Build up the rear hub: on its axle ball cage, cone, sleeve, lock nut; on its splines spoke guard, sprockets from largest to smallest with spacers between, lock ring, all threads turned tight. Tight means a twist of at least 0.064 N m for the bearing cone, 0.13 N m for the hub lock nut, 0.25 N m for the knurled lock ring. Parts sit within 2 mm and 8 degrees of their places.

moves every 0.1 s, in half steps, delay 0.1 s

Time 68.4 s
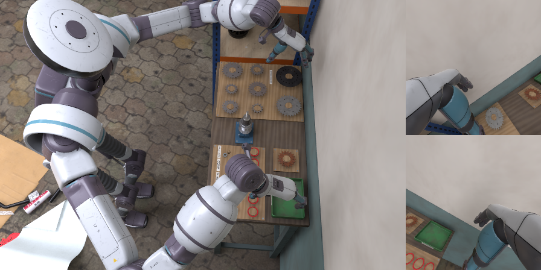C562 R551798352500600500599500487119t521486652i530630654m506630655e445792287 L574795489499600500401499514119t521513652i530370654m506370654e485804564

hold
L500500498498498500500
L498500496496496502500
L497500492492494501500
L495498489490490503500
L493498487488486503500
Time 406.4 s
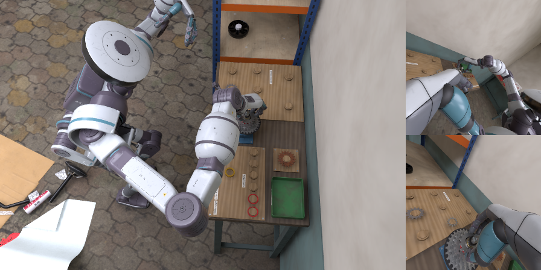C562 R538845459500600500590500543043t521526653i534588655m509592655e480792336 L461797530448531421415480548119t521514652i530370654m506370654e428878623

R500500500
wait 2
R500506500500502500500
R498512500
R500510500
hold
R502500500500498500500
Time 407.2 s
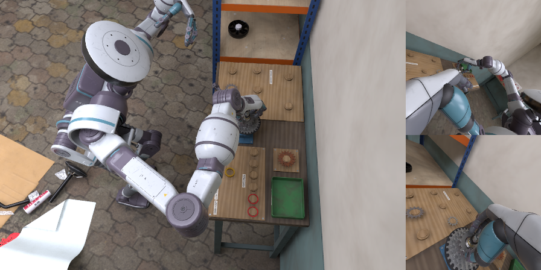C562 R538847459500600500591500542043t522526653i534588655m509592655e481793336 L461797530448531421415480548119t521514652i530370654m506370654e428878623

R502500502500494500500
R500500502500498500500
R498500500500506500500
R498500500500508500500
R498500500500508500500
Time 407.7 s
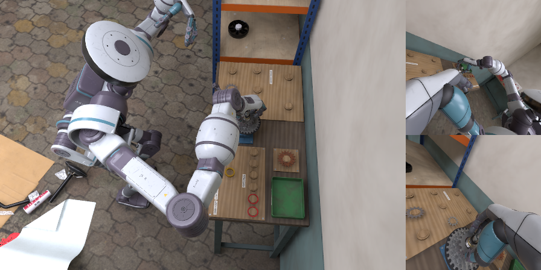C562 R538847459500600500591500541043t522526653i534588655m509592655e481793336 L461797530448531421415480548119t521514652i530370654m506370654e428878623

R498500498500502500500e498494500
R500500498500494500500e495494495
R500500498500492500500
R502502498500492500500
R502502498500498500500
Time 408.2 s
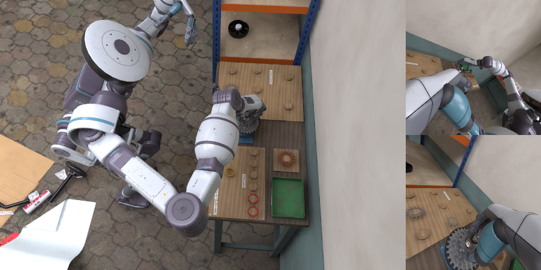C562 R538847459500600500590500544043t522526653i534588655m509592655e480792336 L461797530448531421415480548119t521514652i530370654m506370654e427878622

R502502500500504500500
hold
R500502500
R500502500
hold
hold
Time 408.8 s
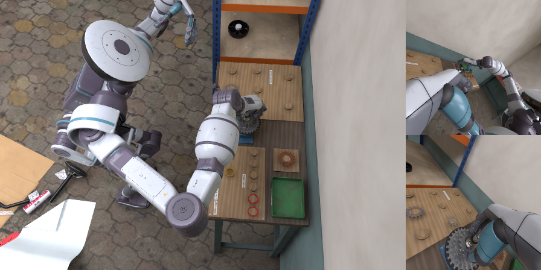C562 R538847459500600500591500542043t522526653i534588655m509592655e480792336 L461797530448531421415480548119t521514652i530370654m506370654e428878623

hold
R500506500
R500512500
R500512500
R500508500
R500504500
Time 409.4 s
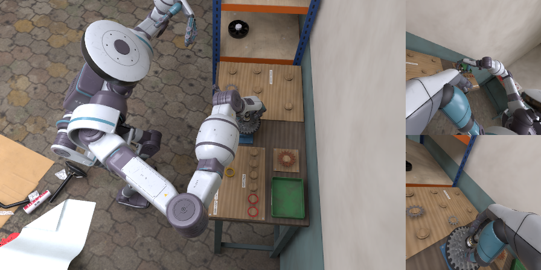C562 R538849459500600500591500542043t522526653i534588655m509592655e481794336 L461797530448531421415480548119t521514652i530370654m506370654e428878623

hold
hold
Ri499493498
Rt500508498i499499499m500497498
Rt500494500i500510500m500507500
Rt499485500i500517500m500513500
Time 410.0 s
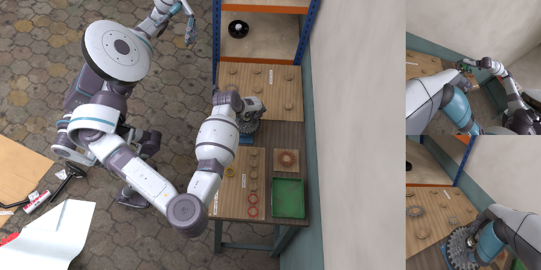C562 R538850459500600500591500542044t522526653i534589654m509593654e481794336 L461797530448531421415480548119t521514652i530370654m506370654e428878623

R500502500t499482500i500519500m500514500
Rt499483500m500509500
Rt500492500i500504500
Rt500499500
Rt500503500i500499500
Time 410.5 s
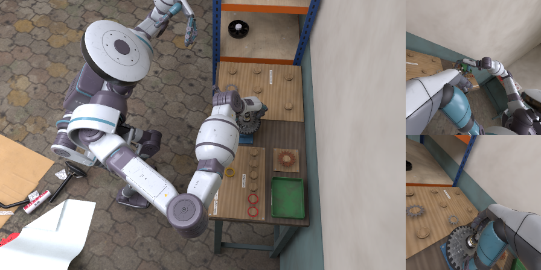C562 R538850459500600500591500542079t521507653i534607654m509607654e481794336 L461797530448531421415480548119t521514652i530370654m506370654e428878623

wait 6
R500498500
hold
R500496500
R500494500
R500484500
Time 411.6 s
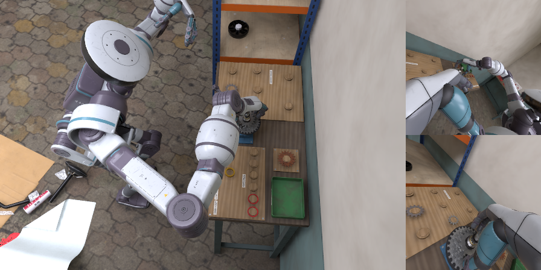C562 R538849459500600500591500542076t521509653i534606654m509607654e481794336 L461797530448531421415480548119t521514652i530370654m506370654e428878623

R500470500
R500452500e495470505
R500442500
R500442502
R500454500
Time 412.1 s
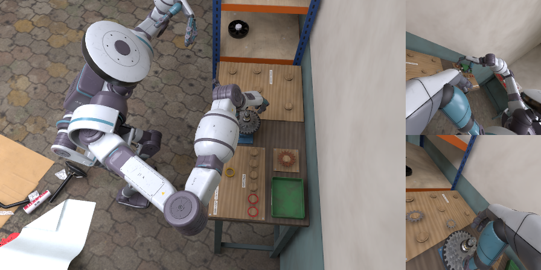C562 R538839459500600500591500542076t521509653i534606654m509607654e480789336 L461797530448531421415480548119t521514652i530370654m506370654e428878623

R500476500
hold
R500500500
hold
R500498500t500501500i500498500m500498500
R500486498t500505500i500494500m500495500
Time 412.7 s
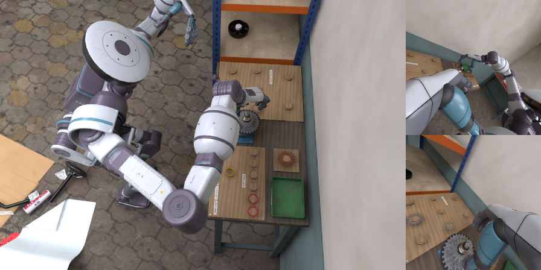C562 R538834459500600500591500542076t521509653i534606654m509607654e479786337 L461797530448531421415480548119t521514652i530370654m506370654e428878623

R501476492t500508500i500491500m500491500
R500476482500502500500t500511500i500489500m500490500e484488486
R500484470t500511500i500495500m500490500e476492479
R500498450500504500500t500503500i500495500m500495500e466504466
R502510430500504500500t500502500i500497500m500496500e455516454
